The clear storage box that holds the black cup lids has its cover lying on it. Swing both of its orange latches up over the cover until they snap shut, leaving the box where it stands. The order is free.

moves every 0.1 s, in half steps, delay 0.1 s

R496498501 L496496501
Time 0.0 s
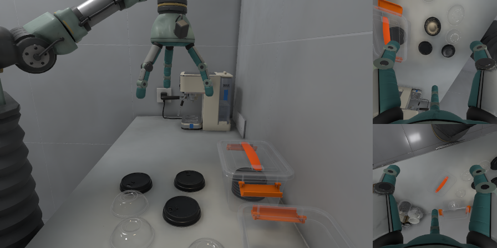C518 R433516298500600500573500569142t500418647i571541647m429541647e376478264 L494520377500600500427500431142t500582647i571459647m429459647e467452443

R496504501 L496502501
R496516501e504520501 L496516501e504520495
R496536499e502538501 L498536501e504538493
R498552499e502556501 L498552499e504554493
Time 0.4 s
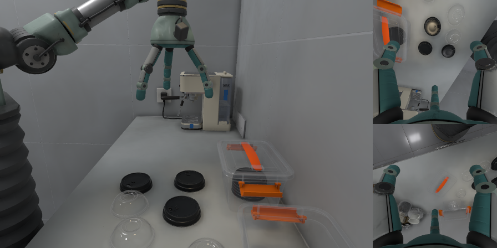C518 R433518298500600500573500569142t500418647i571541647m429541647e376479264 L494522378500600500427500431142t500582647i571459647m429459647e468452443

R498558499e502560501 L498558499e504556493
R498554501e502556501 L496554499e504554495
R496544501e501548502 L496544501e502548494
R496526501e501534504 L496524501e499538496
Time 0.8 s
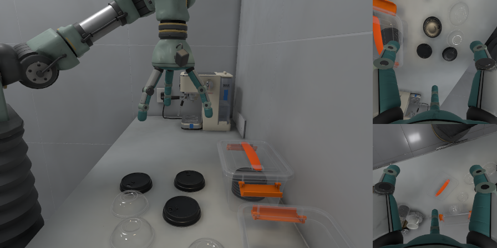C518 R433529298500600500573500569142t500418647i571541647m429541647e376489263 L494533377499600500427500431142t500582647i571459647m429459647e468462442

hold
hold
R496496501 L496496501
hold
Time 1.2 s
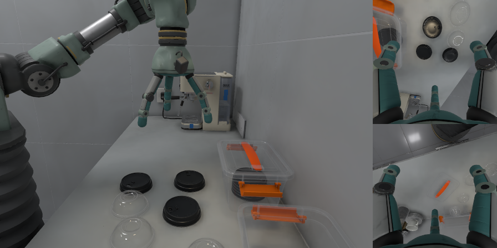C518 R433531298500600500573500569142t500418647i571541647m429541647e376493264 L494535377500600500427500431142t500582647i571459647m429459647e467467443

hold
L499498504499498498500
L507498519494488492500
L515496535487476486500
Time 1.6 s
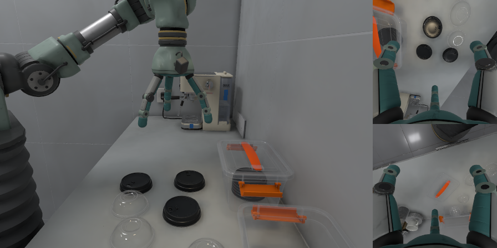C518 R433531298500600500573500569142t500418647i571541647m429541647e376493264 L494536378500600499428500431142t500582647i571459647m429459647e467467443

L522496548484468481500
L525496553483464479500
L525498553484464477500
L525498551483464479500
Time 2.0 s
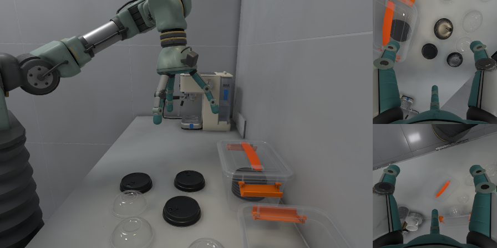C518 R433531299500600500573500569142t500418647i571541647m429541647e376493264 L499535386513599491443500418142t500582647i571459647m429459647e464473455

L526498549483464479500
L526498547483464479500
L526500547484466477500
L526500547484466477500
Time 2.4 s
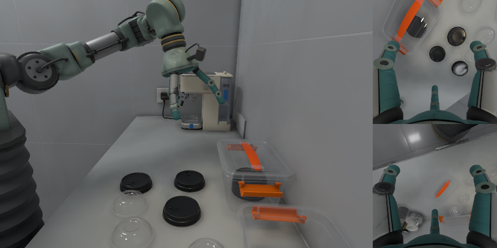C518 R433531298500600500573500569142t500418647i571541647m429541647e375493264 L505535394528595485463496407142t500582647i571459647m429459647e460484467

L528502549483464479500
L528502549483464479500
L530504548485464479500
L529504543485464479500
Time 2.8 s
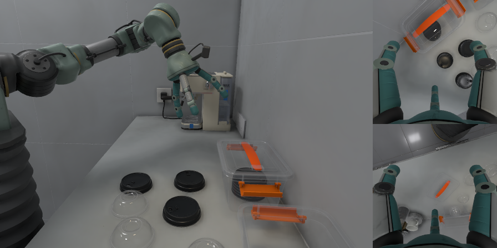C518 R433531298500600500573500569142t500418647i571541647m429541647e375493264 L511536403545588483483489402142t500582647i571459647m429459647e454490475

L532506542483464479500
L532508542483466479500
L534510541483466479500
L537510537483464479500
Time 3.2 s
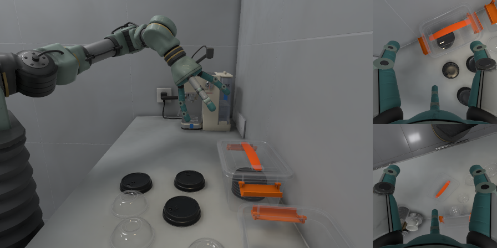C518 R433531298500600500573500569142t500418647i571541647m429541647e376493264 L518538411559579485503480402142t500582647i571459647m429459647e448491480

L538514533484464477500
L540518528483464479500
L542524520485468479500
L542526514486472482500
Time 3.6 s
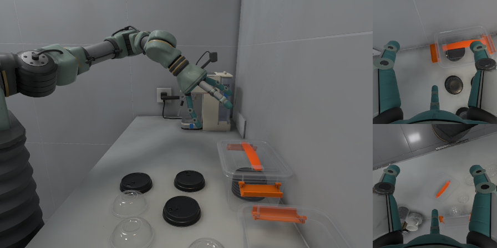C518 R433531298500600500573500569142t500418647i571541647m429541647e376493264 L526541417571570492521468408142t500582647i571459647m429459647e447493482

L529518508491482487500
L512508503
hold
L496496501
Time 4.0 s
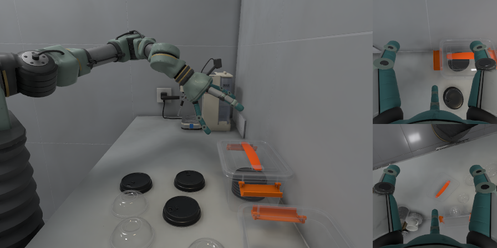C518 R433531298500600500573500569142t500418647i571541647m429541647e376493264 L532544418577564496528462412142t500582647i571459647m429459647e450497481

hold
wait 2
L496496501
L496494501500498500500
hold
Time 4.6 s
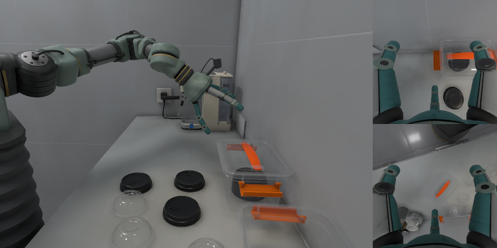C518 R433531298500600500573500569142t500418647i571541647m429541647e375493264 L531544418577564496528462412142t500582647i571459647m429459647e450497481

hold
L496496501
hold
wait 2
Le501484496
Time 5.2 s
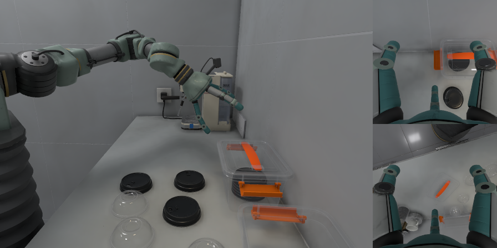C518 R433531298500600500573500569142t500418647i571541647m429541647e376493264 L531544419577564497528462412142t500582647i571459647m429459647e450496481

Le500470492
Le499456487
Le500456484
Le501454482
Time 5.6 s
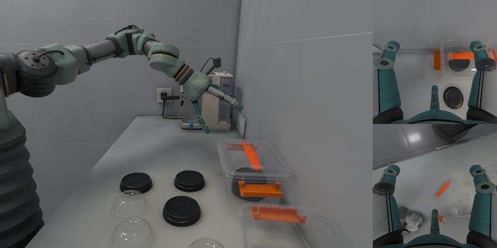C518 R433531298500600500573500569142t500418647i571541647m429541647e376493264 L531544419577564497528462412142t500582647i571459647m429459647e450492480

Le501454480
Le500450477
Le501450475
L504510499e511468474
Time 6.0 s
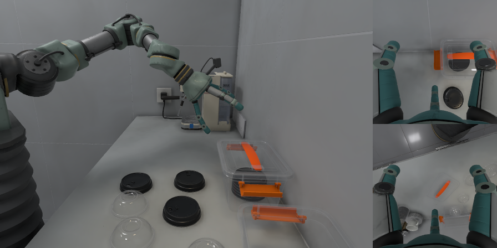C518 R433531298500600500573500569142t500418647i571541647m429541647e376493264 L531544419577564497528462412142t500582647i571459647m429459647e449483476

L524540496e534512481
L543572493e557556483
L554592494
L555590495
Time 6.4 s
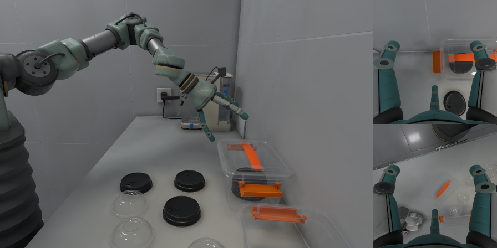C518 R433531298500600500573500569142t500418647i571541647m429541647e376493264 L536552418577564497528462412142t500582647i571459647m429459647e453482473

L553576496
L547552496
L534524499
L520498501
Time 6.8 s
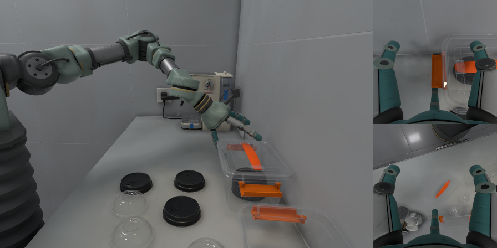C518 R433531298500600500573500569142t500418647i571541647m429541647e375493264 L547566417576564497529462412142t500582647i571459647m429459647e463498470

L509472505498500499500
L500458508
L497450512
L496452507e490466497
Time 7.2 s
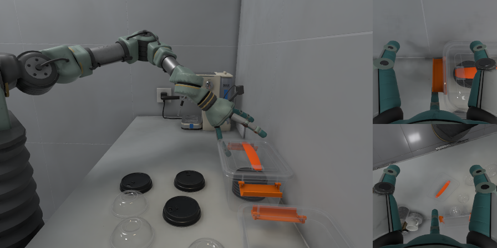C518 R433531298500600500573500569142t500418647i571541647m429541647e375493264 L549562418576564497529461412142t500582647i571459647m429459646e462496470

L498454501
L496454501
L493448504
L483442502
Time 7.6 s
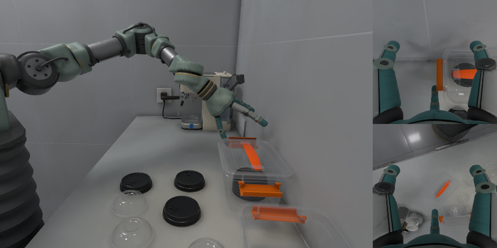C518 R433531298500600500573500569142t500418647i571541647m429541647e375493264 L549554419576564497529461412142t500582647i571459647m429459646e460490470

L460436481
L440440454
L435452426
L443470405e534490460
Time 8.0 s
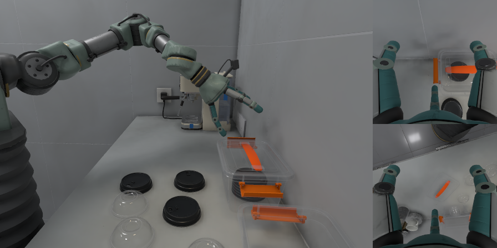C518 R433531298500600500573500569142t500418647i571541647m429541647e375493264 L542544414577564496528461412142t500582647i571459647m429459646e456483470

L455484394
L462494390
L466500389
L469504388
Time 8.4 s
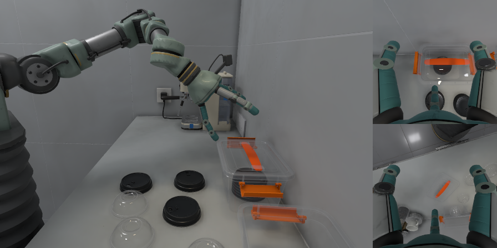C518 R433531298500600500573500569142t500418647i571541647m429541647e376493264 L534541395576564497529462412142t500582647i571459647m429459646e464481461

L474510385
L478516384
L486524384
L496534389
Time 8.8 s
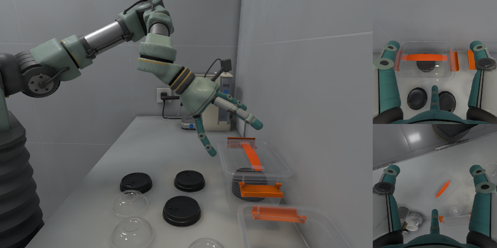C518 R433531298500600500573500569142t500418647i571541647m429541647e376493264 L530544375577564497529462412142t500582647i571459647m429459646e473475442

L510546397
L515548417
L511532451
hold
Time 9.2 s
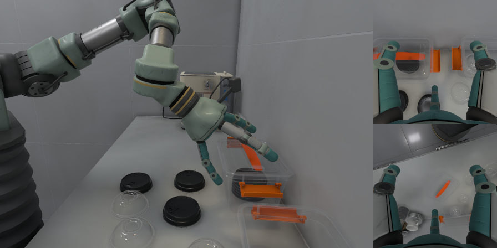C518 R433531298500600500573500569142t500418647i571541647m429541647e376493264 L532552357576564497529462412142t500582647i571459647m429459646e479475419

hold
hold
hold
hold
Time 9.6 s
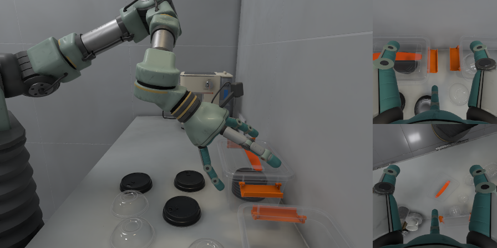C518 R433531299500600500573500569142t500418647i571541647m429541647e376493264 L533553356577564497529461412142t500582647i571459647m429459646e480476417

L524528496502500501500
L549558497
L563572499502498501500
L558560501
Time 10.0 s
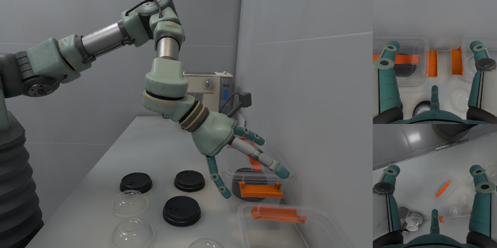C518 R433531298500600500573500569142t500418647i571541647m429541647e376493264 L538559355576565497529462412142t500582647i571459647m429459646e482479415

L542532499
L525506499
L510478494
L500462492
